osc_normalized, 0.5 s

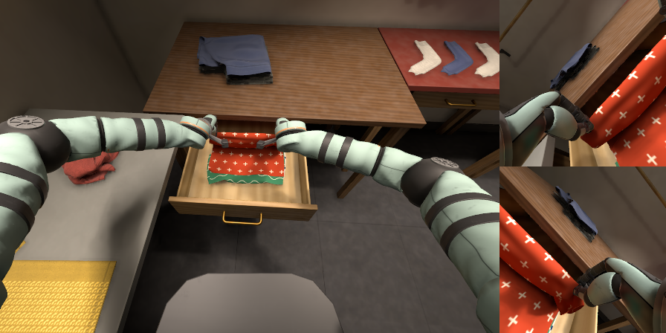R 622 -100 761, 20 -2 -98, 98 -7 20, 0, tips 16 40 102, 19 48 106, 5 43 103. L 636 124 761, 20 -1 -98, -98 6 -20, 0, tips 10 -37 103, 17 -35 103, 3 -43 107. Base. Head 0 49. Camera 154 0 1321, 53 0 -85, 0 -100 0

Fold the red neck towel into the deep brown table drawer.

[-0.196, 0.016, -0.128, 0.004, 0.038, 0.000, 1.00, 0.000, 0.000, 0.000, 0.000, 0.000, 0.000, 0.000, 0.000, 0.000, -0.202, 0.017, -0.125, 0.002, 0.035, -0.001, 0.99, 0.000, 0.000, 0.000, 0.000, 0.000, 0.000, 0.000, 0.000, 0.000, 0.000, 0.000, 0.000, 0.000, 0.000]
